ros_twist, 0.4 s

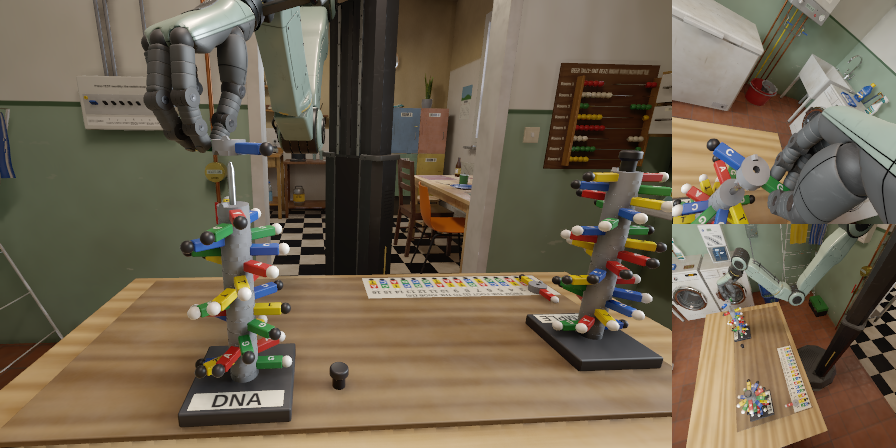R 569 380 337, 5 1 -100, 97 24 5, 9, tips 19 42 148, 30 70 150, 8 70 150, -14 52 67. Base. Camera 742 772 342, -68 -69 -26, -72 70 1

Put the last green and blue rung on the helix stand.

twist: {linear: {x: 0.001, y: 0.000, z: -0.056}, angular: {x: 0.00, y: 0.00, z: 0.00}}
gripper: {position: 0.000}
thumb: {thumb_x: 0.000, thumb_y: 0.000, thumb_z: 0.000}
index: {index_x: 0.000, index_y: 0.000, index_z: 0.000}
middle: {middle_x: 0.000, middle_y: 0.000, middle_z: 0.000}
ring: {ring_x: 0.000, ring_y: 0.000, ring_z: 0.000}
cmd_vel: {linear: {x: 0.000, y: 0.000}, angular: {z: 0.000}}
